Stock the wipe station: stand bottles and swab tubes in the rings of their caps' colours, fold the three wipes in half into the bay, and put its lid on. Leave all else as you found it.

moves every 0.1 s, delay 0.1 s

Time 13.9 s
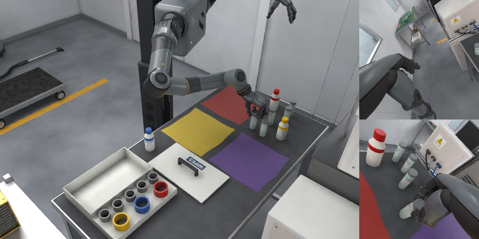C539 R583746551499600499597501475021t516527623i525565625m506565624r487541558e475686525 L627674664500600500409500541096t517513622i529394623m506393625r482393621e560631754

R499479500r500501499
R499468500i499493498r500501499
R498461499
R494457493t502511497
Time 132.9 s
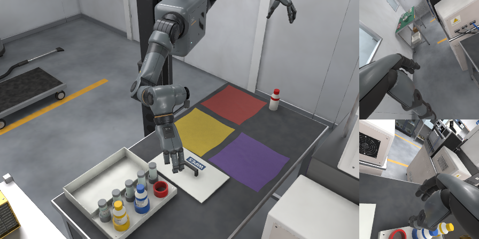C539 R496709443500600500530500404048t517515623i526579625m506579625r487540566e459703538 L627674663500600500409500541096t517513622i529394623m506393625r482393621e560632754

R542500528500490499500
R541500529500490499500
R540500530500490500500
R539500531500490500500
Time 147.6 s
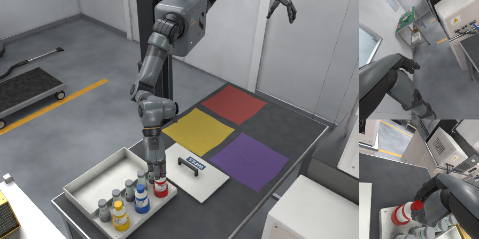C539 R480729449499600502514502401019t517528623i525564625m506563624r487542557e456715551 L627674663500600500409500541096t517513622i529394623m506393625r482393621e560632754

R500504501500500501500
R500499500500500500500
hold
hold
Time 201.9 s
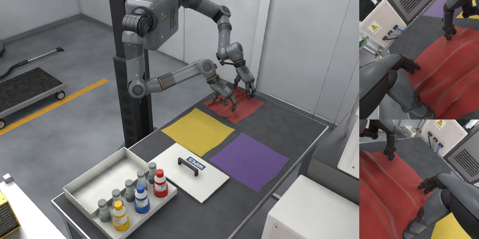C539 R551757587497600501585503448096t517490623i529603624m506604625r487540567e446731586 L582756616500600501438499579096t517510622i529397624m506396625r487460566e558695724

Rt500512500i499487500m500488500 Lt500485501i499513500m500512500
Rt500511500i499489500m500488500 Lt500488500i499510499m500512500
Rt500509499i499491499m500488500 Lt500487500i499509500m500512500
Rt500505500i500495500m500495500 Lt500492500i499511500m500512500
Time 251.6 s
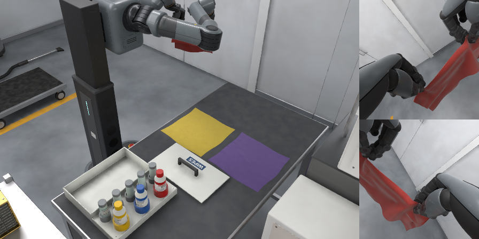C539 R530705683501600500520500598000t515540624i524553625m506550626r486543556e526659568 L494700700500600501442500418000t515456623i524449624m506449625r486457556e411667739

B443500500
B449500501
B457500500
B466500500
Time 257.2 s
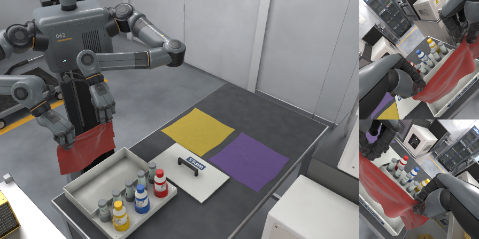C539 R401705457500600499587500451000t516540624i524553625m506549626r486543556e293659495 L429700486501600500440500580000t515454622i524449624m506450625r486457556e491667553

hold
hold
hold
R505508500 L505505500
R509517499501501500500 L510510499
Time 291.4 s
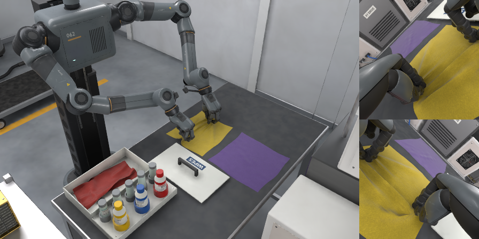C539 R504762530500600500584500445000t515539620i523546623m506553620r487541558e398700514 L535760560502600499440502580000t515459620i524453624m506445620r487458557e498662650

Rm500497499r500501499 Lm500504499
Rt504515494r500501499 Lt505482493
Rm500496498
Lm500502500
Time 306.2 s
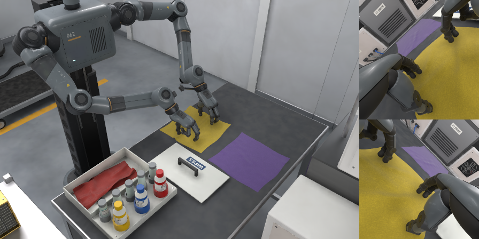C539 R505762534504600496588495452071t516502623i527590625m506590624r487540566e398701516 L533760565504600496434506575071t516498624i527410625m506410625r487460567e493664657

R504501496 L504501497
R504501497 L504501496t500498500
R504502497 L504501496t500497500
R504501497t501503501 L504501497t500496500
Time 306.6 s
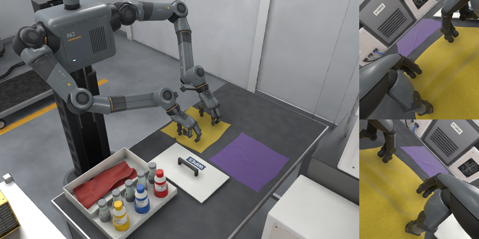C539 R507762532504600497588495452073t516500623i527590625m506590624r487540566e399700516 L534760564504600496434506575072t517499624i527410625m506410625r487460567e494665656

R504501496t501505501 L504502497t500496500
R504501496t501505501 L504501496t500496500
Rt500506500 Lt500494500
Rt500506500 L502501499
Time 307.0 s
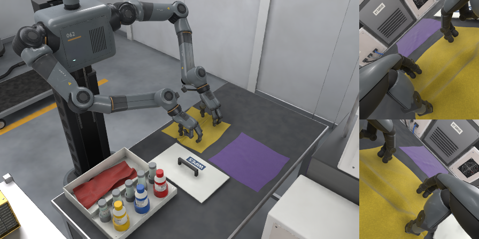C539 R508762531504600497588495452072t517501624i527590625m506590624r487540566e400700516 L535760563504600496434506575070t517497623i527410625m506410625r487460567e494665655

hold
Rt500505500
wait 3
Rt500506500i500498500m500497500 Lt500494500i500501500m500503500
Ri500496500m500495500 Lt500493501i500503500m500505500
R499501499t500506500i500496500m500495500 L501501500m500505500
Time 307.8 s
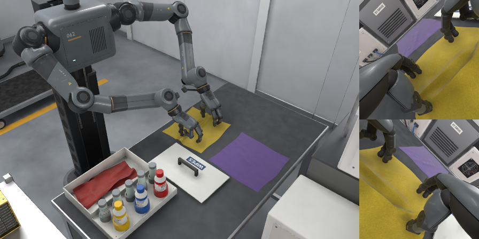C539 R508762531504600497588495452068t517505623i527589625m506589624r487540566e400700516 L535760563504600496434506575068t517496623i527411625m506411625r487460567e494665655

Rt500506500i500496500m500495500 L500502501t500494500i500503499m500505499
R499502500t500505500i500496500m500495500 L500502501t500496500i500503500m500505500
R499502500t500505500i500496500m500495500 L500501501t500496500i500504500m500505500
R499501500t500505500i500495500m500495500 L501501501t500495500i500505500m500505500
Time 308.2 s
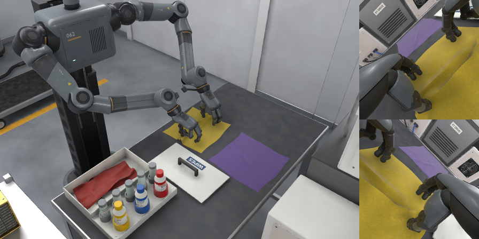C539 R508762531504600497588495452058t517509623i527584625m506583624r487540566e399700516 L535760563504600496434506575060t517493624i527415625m506418624r487460567e494665655

R499501500t500505500i500495500m500495500 L501501501i500505500m500505500
R498501500t500505500i500495500m500495500 L500501501i500505500m500505500
Rt500505500i500495500m500495500 L500502501t499495500i500505500m500505500
R499502499t500505500i500495500m500495500 L500501501t499495500i500505500m500505500
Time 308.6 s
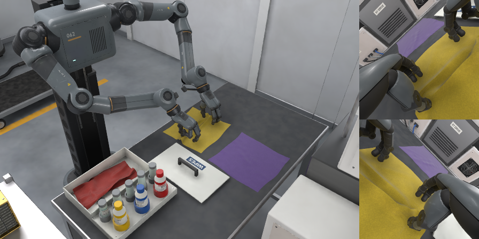C539 R507762532504600497588495452048t517513623i526578625m506576624r487540566e399700516 L535760564504600496434506575051t518490624i526421625m506424625r487460567e494665656

R499502499i499494500m500495500 L500501502t499495500i500505500m500505500
R498502500t499505500i499494500m500495500 Lt499495500i500505500m500505500
Rt499505500i499494500m500495500 L500502501t500495500i499505500m500505500
R498501499t499505500i499494500m500495500 L500502502t500495500i499505500m500505500
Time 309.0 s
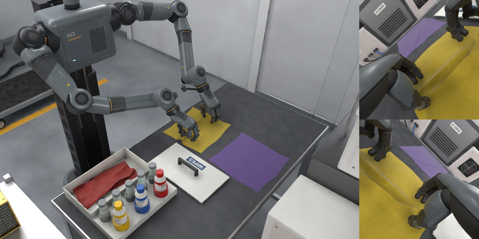C539 R506762532504600497588495452038t517516624i526571625m506570624r487540566e398701515 L535760565504600496434506575041t517486624i526427625m506431625r487460567e494664656

Rt500505500i499494500m500495500 Lt500494500i499506500m500505500
R499502499t500505500i499494500m500495500 L500501501t499494500i499506500m500505500
R499502500t500505500i499494500m500495500 L500501501t499494500i499506500m500505500
R498501500t499506500i499494500m500495500 L501502501t499493500i499506500m500505500
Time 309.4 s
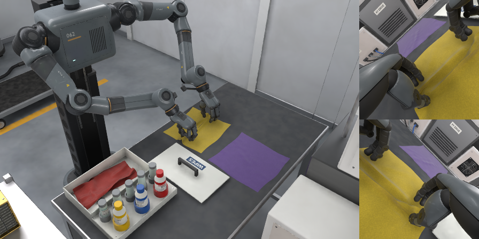C539 R505762532504600497588495452027t517520624i525563625m506563624r487540566e398701515 L534760565504600496434506575031t518483624i525434625m506437625r487460567e494664657

Rt499506500i499493500m500495500 Lt499492500i499506500m500505500
Rt499507500i499493500m500495500 L502501501i499506500m500505500
Rt500507500i499493500m500495500 L502501500t499497499i499506500m500505500
Rt500508500i499493499m500495500 Lt500500499i499507500m500505500
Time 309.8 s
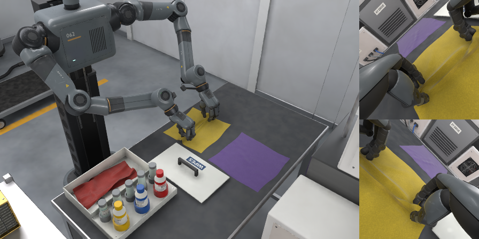C539 R505762532504600497588495452013t517526624i524554625m506556625r487540566e397701515 L534760566504600496434506575017t517477624i524443625m506444625r487460567e493664657

Rt500509499i499494498m500495500 Li499507500m500505500
R501502499t500503499m500495500 Li499507499m500506500
Rm500495500 Lt500493499m500502498
Rt501512497i500497499m500497498r500500499 Lt501482496i499508497m500506496r500500498
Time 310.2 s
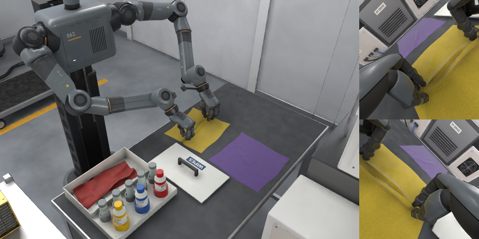C539 R505762532504600497588495452002t517531624i524548624m506551625r487540566e397701515 L534760566505600496434506575012t517478624i524450625m506450625r487460567e493664657

Rt502522493i499493497m500494495r500500497 Lt502474493i499511495m500509494r500500497
Rt503529489i499489495m500491493 Lt502476492i499511495m500509495r500500497
Rr500500497 Li499510495m500507497r500500497
Rr500500497 Lt503482494i499512495r500500497
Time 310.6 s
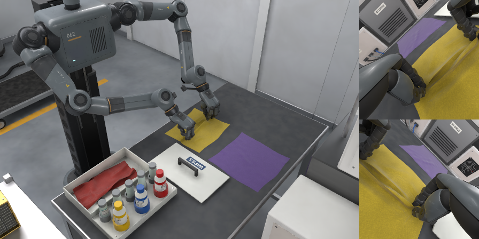C539 R505762532504600497588495452000t516534623i524549624m506549623r487540564e397701515 L535760566505600496434506575000t517463621i523454623m506457620r487460564e493664657

Ri499487494r500500497 Lm500507497r500500497
Rr500500497 Lt503482493r500500497
Rr500500497 Lt503481492m500507496r500500497
R500500500
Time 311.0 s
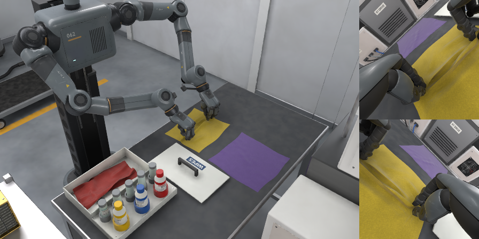C539 R505762532504600497588495452000t516535623i524549624m506550623r487540560e397701515 L535760566505600496434506575000t517463621i523453624m506458621r487460560e493664657

R500499500r500501498 L500499500r500499498
hold
R500497500r500501499 L500497500r500499499
R500496500r500501499 L499496499r500499499
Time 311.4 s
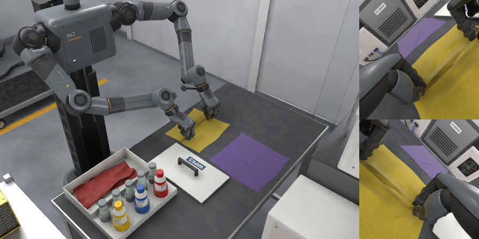C539 R505762532504600496588495452000t515535623i524549624m506550624r487541558e397701515 L535760566505600496434506575000t517462621i523453624m506458621r487459557e493664657

R500495500r500501499 L499495499r500499499
R500494501m500489494r500501499 L500495500r500499499
R501493501 L500493499
R501494501 L499493499
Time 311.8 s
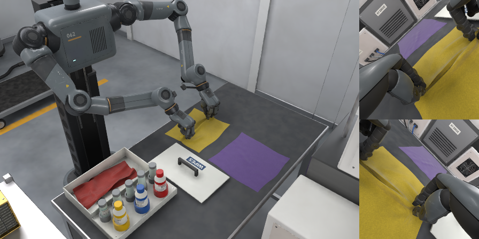C539 R505760532504600497588495452000t515535623i524549624m506550624r486542556e397701514 L535758566505600496434506575000t517462621i523453624m506458621r486458556e493662658

Li499509495m500503497
hold
hold
R500497500 L500498500t502483494i499508496m500503498r500500501
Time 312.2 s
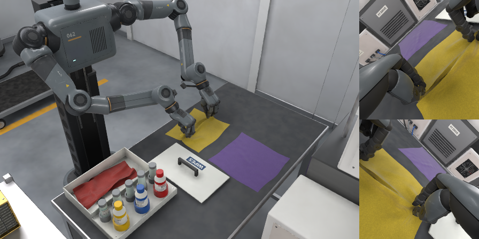C539 R505758532504600496588495452000t515535623i524549624m506550624r486543556e397701514 L534756565505600496434506575000t517461621i524452624m506456621r486457556e494661658

R499494500 L500496500t501490497i500502498m500497500r500501504
R499491500 L499494501t500504501i501489501m500485503r500503507
R499489500501501501500 L498492501501501500500t499505502i501491501m500488503r500501506
R499487499 L499491501501501501500t499511502i501488501m500486502r500500506
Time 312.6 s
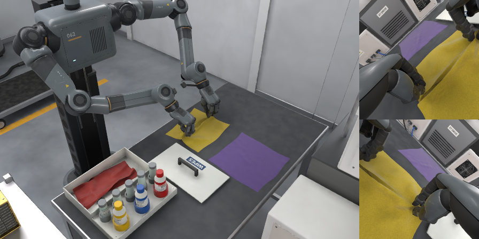C539 R505756532504600497588495452000t515535623i524549624m506550624r486543556e397701513 L534755566505600496434506575000t517460621i524448624m506450622r487459560e494660658

R498487500500500501500 L500491501t499506502i501494501m500494501r500500504
R498486499500500501500 L499491501501500501500t500508501i501492500m500492500
R499486499 L499490502t500503500i500498500m500497500
R499486500501501501500 L499490502501501500500t500507500i501494500m500493500
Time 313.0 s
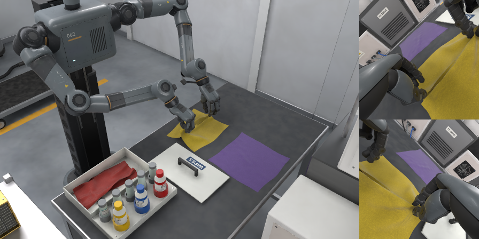C539 R505750532503600497587497451000t515535623i524549624m506550624r486543556e397700512 L534750566503600498434504575019t516471624i525435625m506436624r487460566e494654658

R499486500 L500490501t501501500i500499500m500498500
R499486500 L499491501501500501500t501506500i501494499m500494500
R498486500500500501500 L499491501t500502500i500498500m500498500
R499487500 L499491501501501501500t500507500i501493500m500494500
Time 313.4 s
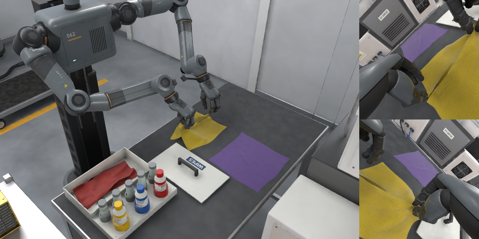C539 R504745532502600498587498451000t515535623i524549624m506550624r486543556e398699511 L534747567503600499435503576026t517474623i525432625m506432625r487460566e494651659

R499489500 L499492501t500502500i500498500m500498500
R499492500501501501500 L500494501t500507500i501494500m500493500
R499495500 L500497501t500508500i501493500m500493500
R500497501500500500500 L500498500m500494500
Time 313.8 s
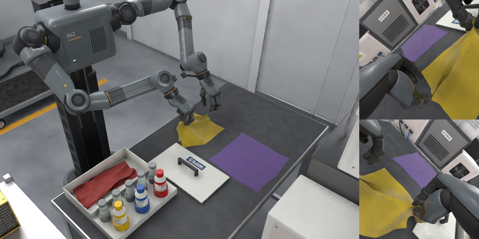C539 R504740532500600499587499450000t515535623i524549624m506550624r486543556e398698510 L533743567502600499435502576040t517481624i526425625m506424625r487460566e494647659

hold
hold
hold
hold
L499502499499500501500t500499500i500501500m500501500
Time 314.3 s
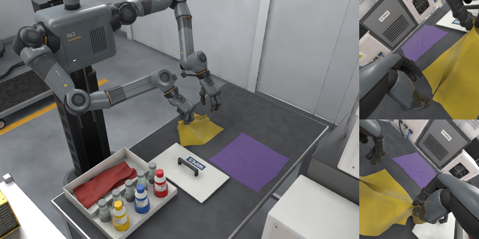C539 R504739532500600499587499450000t515535623i524549624m506550624r486543556e398698510 L533743567502600499435502576050t517487623i527420625m506420625r487460566e493647659

L498503498498499503500
L497505497496498505500
L496506496495498506500
L495507495495498507500
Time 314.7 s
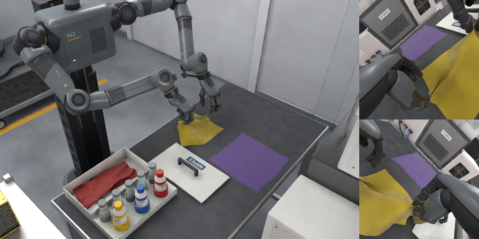C539 R504739532500600499587499450000t515535623i524549624m506550624r486543556e398698510 L532745566496600494434501575048t517486623i526421625m506421625r487460566e494649659

L494508494494498507500
L495508495494498507500
L495509496494498508500
L495510496494498507500
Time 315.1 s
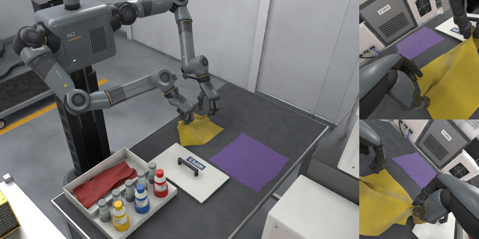C539 R504739532500600499587499450000t515535623i524549624m506550624r486543556e398698510 L530748563486598486432501573048t517486623i526421625m506421625r487460566e494652659

L495513495495498506500
L494516495t500495500i500502500m500502500
L494519494t500498500
L496517495t500495500i500503500m500503500
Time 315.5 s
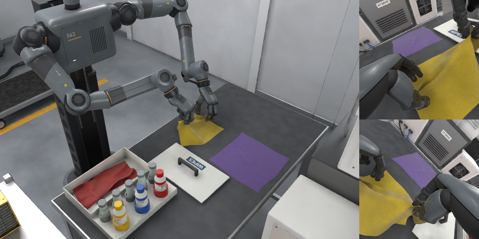C539 R504739532500600499587499450000t515535623i524549624m506550624r486543556e398698510 L527755561480596481430500572044t517483624i526422625m506423625r487460566e494660658

L497512497500500500500t500501500i500501500m500501500
Lt500501500
L499501500m500499500
hold
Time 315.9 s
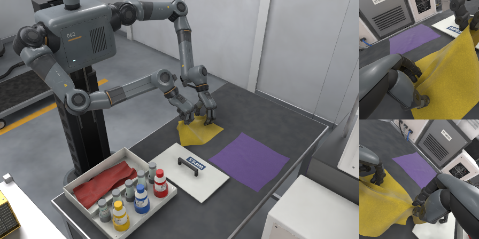C539 R504739532500600499587499450000t515535623i524549624m506550624r486543556e398698510 L526759560480596480430500572043t517483624i526424625m506424625r487460566e493663657

hold
L500500500t500497500i500503500m500503500
Lt500495500i500505500m500505500
Li500505500m500505500
Lt500496500i500505500m500505500
Lt500496500i499505500m500505500
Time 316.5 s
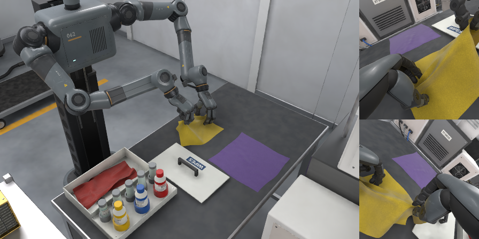C539 R504739532500600499587499450000t515535623i524549624m506550624r486543556e398698510 L526759560480596481430500572034t517479624i526428625m506428625r487460566e493664657

Lt500496500i499505500m500505500
Lt500496500i499506500m500505500
Lt500496500i499506500m500505500
Lt500496500i499506500m500505500
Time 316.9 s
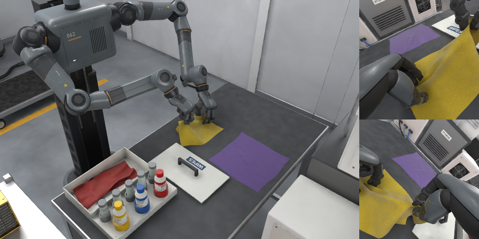C539 R504739532500600499587499450000t515535623i524549624m506550624r486543556e398698510 L526759560480596481430500572025t517475624i525434625m506434625r487460566e493664657

Lt500496500i499506500m500505500
Lt500495500i499506500m500505500
Lt500495500i499506500m500505500
Lt500495500i499507500m500505500
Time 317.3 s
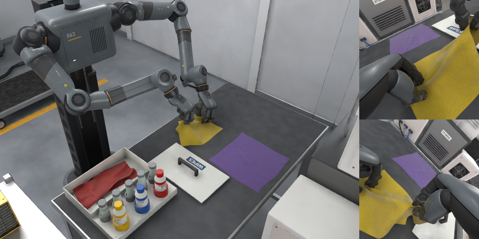C539 R504739532500600499587499450000t515535623i524549624m506550624r486543556e398698510 L526759560480596481430500572013t517470624i524442625m506440625r487460566e493664657

Lt500495500i499507500m500506500
Lt500495500i499507499m500506500
Lt500495500m500506500
Lt500494500m500506500
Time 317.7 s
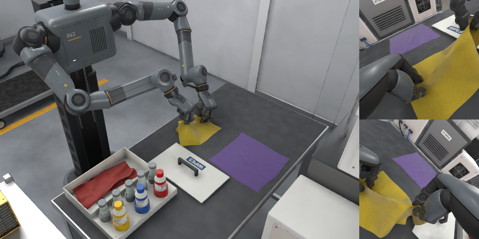C539 R504739532500600499587499450000t515535623i524549624m506550624r486543556e398698510 L526759560480596481430500572000t517465624i524449625m506447625r487460566e493664657

Lt500492499
Lt501487496i499507498m500506497r500500499
Lt502477491i499513495m500512493r500500497
Lt504470487i499518493m500515491
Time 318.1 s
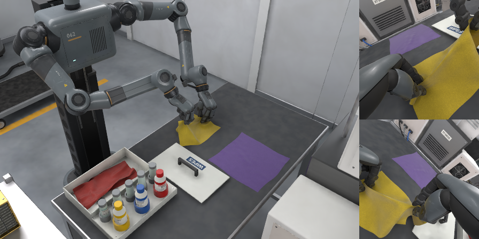C539 R504739532500600499587499450000t515535623i524549624m506550624r486543556e398698510 L526759560480596481430500572000t517463625i524448625m506450626r487460566e493664657

Lr500500497
Lr500500497
Lr500500497
Lr500500497
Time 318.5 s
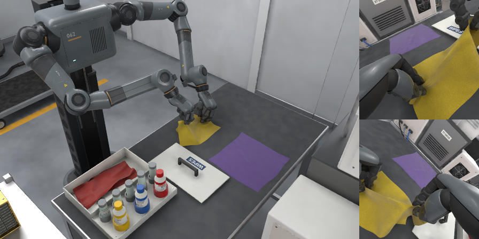C539 R504739532500600499587499450000t515535623i524549624m506550624r486543556e398698510 L526759560480596481430500572000t517464625i524450625m506451625r487459562e493664657

Lr500500497
hold
Lr500499498
hold
Lr500499499
R499499499e500497496 L500497500500500499500r500499499
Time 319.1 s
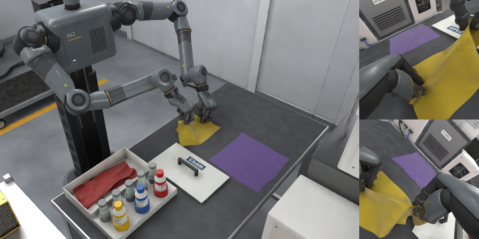C539 R504739532500600499587499450000t515535623i524549624m506550624r486543556e398698510 L526759560480596481430500572000t517464625i524450625m506451625r487459557e493664657

R498498499 L499493500501501498500r500499499
R496496499 L499489500502502498500
R495496498 L499486500503502497500
R495496498500501501500 L499484500503502496500
